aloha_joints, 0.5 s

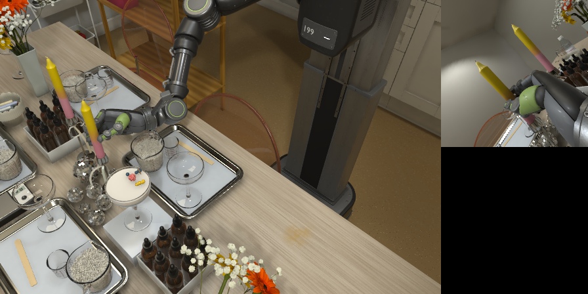R joints 65 42 80 71 -41 59 37, 690 -211 944, 92 38 3, 37 -92 13, 15, tips 21 37 113, 27 69 114, 6 66 117, -11 64 113, -28 75 99. Torso joints 788. Camera 938 450 1587, -49 -48 -73, -70 71 0
[1.138, 0.733, 1.396, 1.239, -0.711, 1.026, 0.641, 0.18, 0.021, 0.037, 0.113, 0.027, 0.069, 0.114, 0.006, 0.066, 0.117, -0.011, 0.064, 0.113, -0.028, 0.075, 0.099, 0.788]

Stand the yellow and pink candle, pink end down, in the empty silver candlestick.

[1.125, 0.714, 1.389, 1.209, -0.713, 1.021, 0.654, 0.01, 0.023, 0.061, 0.102, 0.025, 0.059, 0.112, 0.006, 0.059, 0.115, -0.011, 0.060, 0.112, -0.028, 0.075, 0.099, 0.787]
